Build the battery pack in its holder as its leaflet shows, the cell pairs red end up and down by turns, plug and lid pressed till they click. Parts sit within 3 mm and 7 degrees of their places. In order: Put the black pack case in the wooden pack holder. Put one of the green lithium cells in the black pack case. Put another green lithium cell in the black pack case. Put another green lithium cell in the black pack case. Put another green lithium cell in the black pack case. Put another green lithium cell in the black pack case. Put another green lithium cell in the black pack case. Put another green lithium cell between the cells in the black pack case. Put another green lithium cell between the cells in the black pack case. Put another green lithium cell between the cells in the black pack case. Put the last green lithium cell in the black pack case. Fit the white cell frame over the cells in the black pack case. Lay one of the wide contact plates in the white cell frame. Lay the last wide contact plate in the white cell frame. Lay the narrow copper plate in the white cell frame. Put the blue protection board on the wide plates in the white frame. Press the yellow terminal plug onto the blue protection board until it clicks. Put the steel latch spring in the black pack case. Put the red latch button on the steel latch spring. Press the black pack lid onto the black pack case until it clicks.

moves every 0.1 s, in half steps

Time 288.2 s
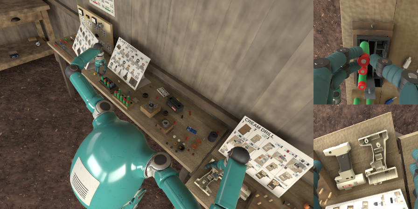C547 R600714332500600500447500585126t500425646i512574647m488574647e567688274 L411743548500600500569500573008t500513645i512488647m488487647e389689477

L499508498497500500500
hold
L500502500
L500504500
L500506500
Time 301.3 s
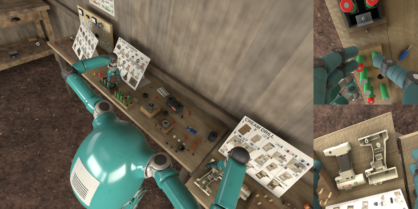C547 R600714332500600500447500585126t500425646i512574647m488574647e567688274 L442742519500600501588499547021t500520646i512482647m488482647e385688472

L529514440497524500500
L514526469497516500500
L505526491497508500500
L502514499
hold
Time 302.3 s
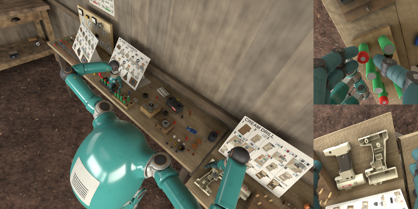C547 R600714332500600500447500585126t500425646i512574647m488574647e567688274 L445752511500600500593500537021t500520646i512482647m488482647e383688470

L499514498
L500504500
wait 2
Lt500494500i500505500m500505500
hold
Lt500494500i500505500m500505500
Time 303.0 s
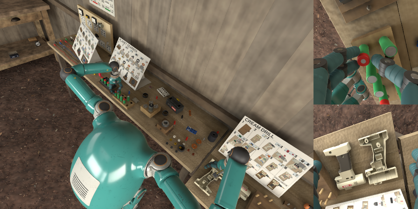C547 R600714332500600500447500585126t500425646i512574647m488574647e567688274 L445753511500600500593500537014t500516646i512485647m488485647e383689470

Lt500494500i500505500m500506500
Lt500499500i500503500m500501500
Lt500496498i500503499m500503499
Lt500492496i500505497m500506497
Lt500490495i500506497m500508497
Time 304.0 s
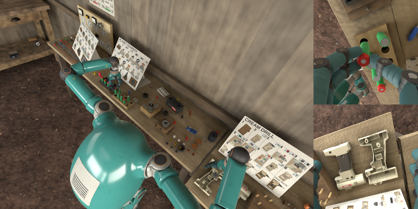C547 R600714332500600500447500585126t500425646i512574647m488574647e567688274 L445741511500600500593500537008t500513645i512487646m488487647e383688470

L478434540501482502500
L466460564500474500500
L457484581500472500500
L452498588500472500500
L453502589501472502500
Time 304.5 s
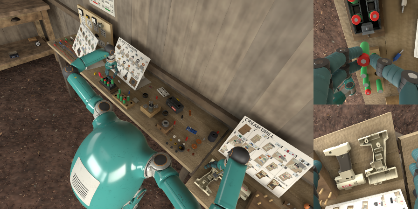C547 R600714332500600500447500585126t500425646i512574647m488574647e567688274 L436731528501600499582500557008t500513645i512487646m488487647e387687474

L454500588501474502500
L455502585501474502500
L464516568501478502500
L479542539501488502500
L491554515
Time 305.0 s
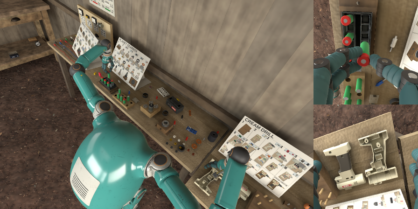C547 R600714333500600500447500585126t500425646i512574647m488574647e567688274 L425735547500600499569500573008t500513645i512487646m488487647e394689481

L498550504
L500534500502500499500
L500514500
hold
L500500500
hold
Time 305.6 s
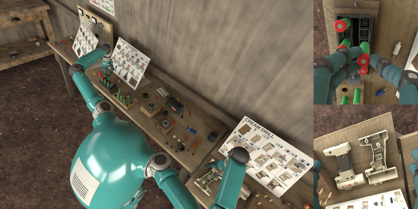C547 R600714332500600500447500585126t500425646i512574647m488574647e567688274 L425743548500600500569500573008t500513645i512487646m488487647e393689480

L500502500498500501500
L500506500
L500506500497500500500
L500504500497500500500
L500504500
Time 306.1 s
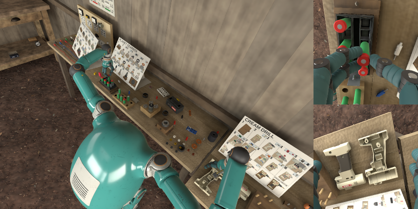C547 R600714332500600500447500585126t500425646i512574647m488574647e567688274 L425744548500600498569501573008t500513645i512487646m488487647e393689481

L500504500
L500506500
L500508500
L500506500
hold
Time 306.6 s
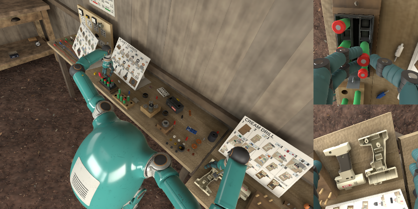C547 R600714332500600500447500585126t500425646i512574647m488574647e567688274 L425745548500600498569501573008t500513645i512487646m488487647e393689481

hold
L500504500
L500512500
L500520500
L500524500
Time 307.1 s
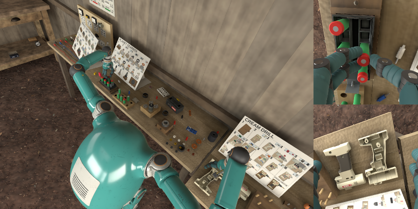C547 R600714332500600500447500585126t500425646i512574647m488574647e567688274 L425749548500600498569501573008t500513645i512487646m488487647e393690481

L500518500
hold
hold
hold
Lt500496499i500503499m500504499
Lt500499500i500501500m500501500
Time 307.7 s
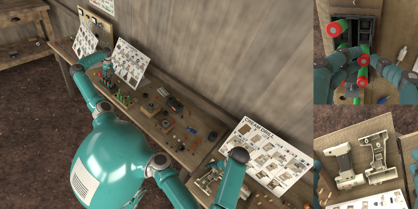C547 R600714332500600500447500585126t500425646i512574647m488574647e567688274 L425750548500600498569501573009t500513646i512487646m488487647e393690481

Lt500501500i500498500m500498500
Lt500502500i500497500m500497500
Lt500504500i500496500m500496500
Li500496500m500496500
Lt500503500m500498500
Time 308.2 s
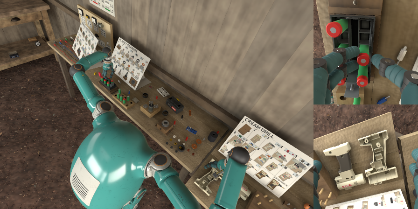C547 R600714332500600500447500585126t500425646i512574647m488574647e567688274 L425750548500600498569501573018t500518646i512483647m488482647e393690481

hold
hold
Lt500501500
L500488497
L502466496500502500500
L514456479500508500500
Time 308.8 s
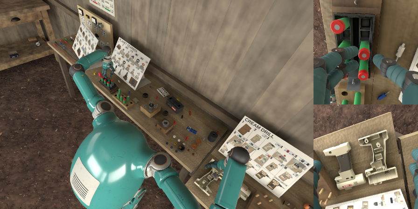C547 R600714332500600500447500585126t500425646i512574647m488574647e567688274 L425745547500600498570501572020t500519646i512482647m488482647e393689481

L535464453500514500500
L550478431500518500500
L557492420500518500500
L558498418500518500500
L558500418500518500500
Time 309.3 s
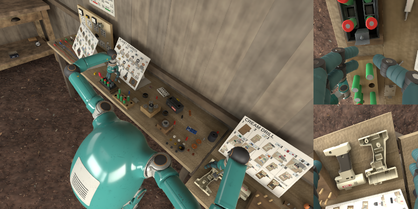C547 R600714332500600500447500585126t500425646i512574647m488574647e567688274 L440741527499600500581501559020t500519646i512482647m488482647e388687475

L559500419500516500500e491502492
L559502419499516498500e497506500
L559500419499518498500
L559500419499518498500
L559502419499518498500
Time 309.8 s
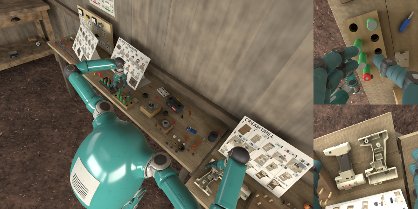C547 R600714332500600500447500585126t500425646i512574647m488574647e567688274 L456742505500600500589500545020t500519646i512482647m488482647e388687475

L556504422500516500500
L543512441500512500500
L524528469499508498500
L509530488499506498500
hold
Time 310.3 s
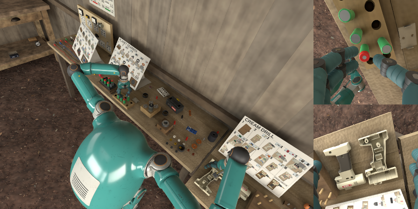C547 R600714332500600500447500585126t500425646i512574647m488574647e567688274 L464747494500600501593500537020t500519646i512482647m488482647e391687479

hold
hold
L504512495
L507526489
L507528492
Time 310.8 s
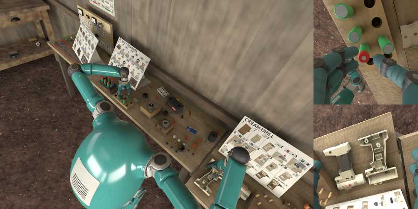C547 R600714332500600500447500585126t500425646i512574647m488574647e567688274 L465750493500600500593500537020t500519646i512482647m488482647e392688479

L503524498
L500516500
hold
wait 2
Lt500494500i500505500m500506500
hold
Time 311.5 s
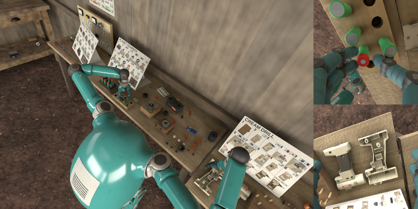C547 R600714332500600500447500585126t500425646i512574647m488574647e567688274 L466753493500600500593500537018t500518646i512482647m488483647e392688479

Lt500493500i500505500m500506500
Lt500496499i500506499m500502499
Lt500499499i500505500
Lt500496499i500501500m500504499
Lt500492497i500502499m500506498
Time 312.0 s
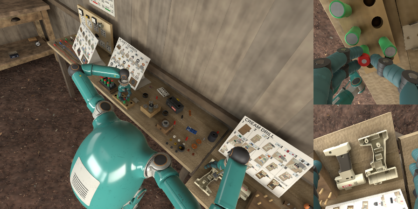C547 R600714332500600500447500585126t500425646i512574647m488574647e567688274 L465753493500600500593500537010t500514646i512488647m488486647e392688479

Lt500490497i500503498m500507498
L500486500t500492497i500504498
L500464500i500505498m500508497
L500438500
L500416500
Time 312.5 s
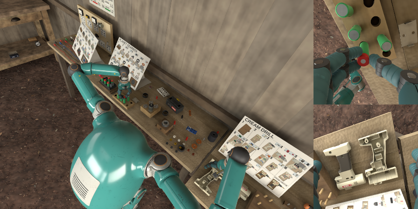C547 R600714332500600500447500585126t500425646i512574647m488574647e567688274 L466745493500600500593499537009t500512646i512487647m488486647e392687479

L488416514498496501500
L469436542498488501500t500492497
L452464562500484500500i500506498m500509497
L442486575500484500500e478504482
L438498581500484500500
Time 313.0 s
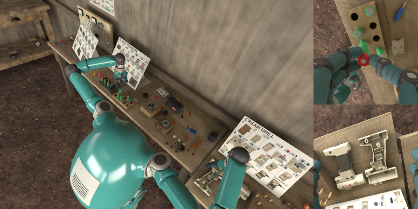C547 R600714332500600500447500585126t500425646i512574647m488574647e567688274 L456731505501600500589500546008t500512646i512488647m488486647e389687476

L440500582501484502500t500491496
L438502583501484502500
L438500583501486502500
L438500583500486500500i500506497
L440500582500484500500
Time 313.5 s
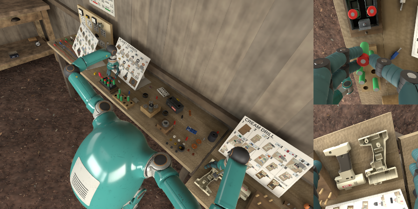C547 R600714332500600500447500585126t500425646i512574647m488574647e567688274 L438731528500600499581500559008t500512646i512488646m488486647e388687475

L440500582503484500500
L438500583503484500500
L440500582501484502500
L442500582501486502500
L455514565503488500500
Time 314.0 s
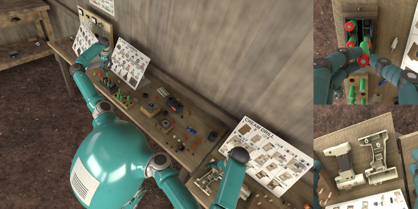C547 R600714332500600500447500585126t500425646i512574647m488574647e567688274 L421731550501600499571500570008t500512646i512488646m488486647e395689482

L472540539
L488552517501498502500
L496550505501498502500
L501536502t500492497i500505499
hold
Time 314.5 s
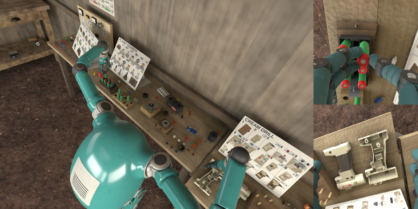C547 R600714332500600500447500585126t500425646i512574647m488574647e567688274 L417742555500600500569500573008t500512646i512488646m488486647e396690484

Li500506498
hold
hold
L502504499
L502506499498500501500
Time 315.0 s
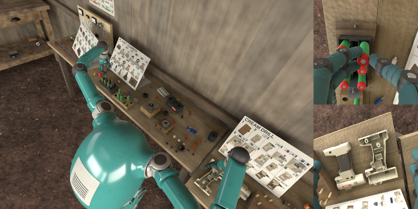C547 R600714332500600500447500585126t500425646i512574647m488574647e567688274 L417743555500600500569500573008t500512646i512488646m488486647e396690484

L499508498497500502500
L499506498
L500504497
L502502499
L500504500
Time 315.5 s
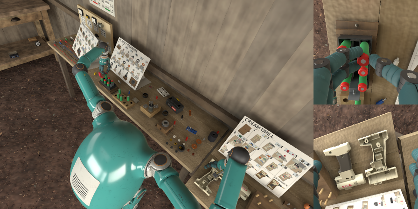C547 R600714332500600500447500585126t500425646i512574647m488574647e567688274 L417744555499600499569502573008t500512646i512488646m488486647e396691484

L498508501
L500508500
L500506500
L500504500
hold
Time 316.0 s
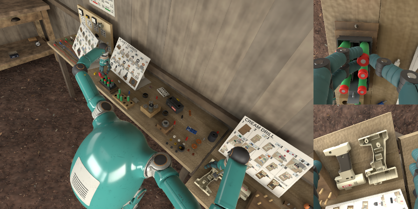C547 R600714332500600500447500585126t500425646i512574647m488574647e567688274 L417746555499600499569502573008t500512646i512488646m488486647e396691484

hold
hold
L500504500
L500510500
L500520500
L500524500
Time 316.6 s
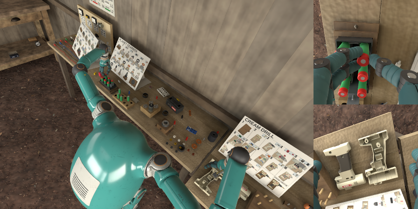C547 R600714332500600500447500585126t500425646i512574647m488574647e567688274 L417748555499600499569502573008t500512646i512488646m488486647e396691484

L500518500
hold
hold
hold
Lt500496498i500503499m500505498
Lt500501500i500501500m500501500
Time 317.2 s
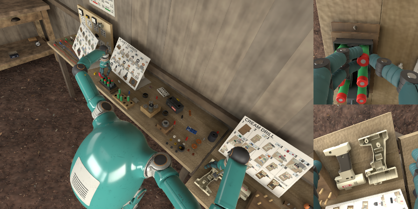C547 R600714332500600500447500585126t500425646i512574647m488574647e567688274 L417750555499600499569502573008t500513646i512488646m488486647e396691484

Lt500501500i500498500m500498500
Lt500502500i500497500m500497500
Lt500503500i500496500m500496500
Lt500506500i500494500m500495500
Lm500497499
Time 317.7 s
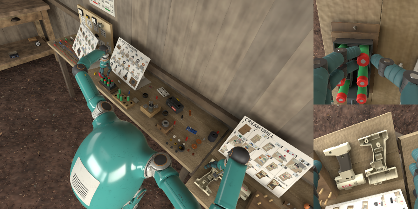C547 R600714332500600500447500585126t500425646i512574647m488574647e567688274 L417750555499600499569502573017t500517646i512483647m488482647e396691484

Lt500503499i500498500m500499499
hold
Lm500501500
L500492500
L500476500
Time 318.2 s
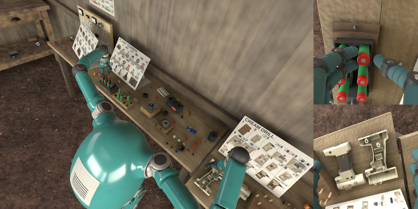C547 R600714332500600500447500585126t500425646i512574647m488574647e567688274 L417749555499600499569502573022t500520645i512481647m488481647e396691484

L500466500
L500466500t500499500
L500476500
hold
L500498500
